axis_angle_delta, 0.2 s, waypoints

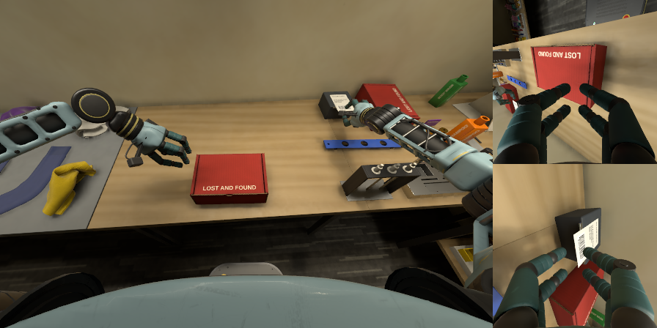R 697 -438 96, 81 -12 -57, 56 -9 82, 23, tips 18 -20 131, 19 19 131, -19 19 131, -19 -20 131. L 428 178 169, 1 -57 -82, -1 82 -57, 12, tips 19 14 131, 19 -14 131, -19 -14 131, -19 13 131. Base. Head -1 56. Camera 125 -1 584, 55 -1 -83, -1 -100 0

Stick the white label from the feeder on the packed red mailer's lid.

right position: 0.4 0.0 -1.1; rotation: -0.65 -0.59 -0.48 0.8; gripper: 2.3; thumb: 0.0 0.0 0.1; index: 0.0 0.0 0.0; middle: 0.0 0.0 0.0; ring: 0.0 0.0 0.0
left position: 0.0 0.0 0.0; gripper: 1.2; thumb: 0.0 0.0 0.0; index: 0.0 -0.1 0.1; middle: 0.0 0.0 0.0; ring: 0.0 0.0 0.0
base: 0.0 0.0 0.0
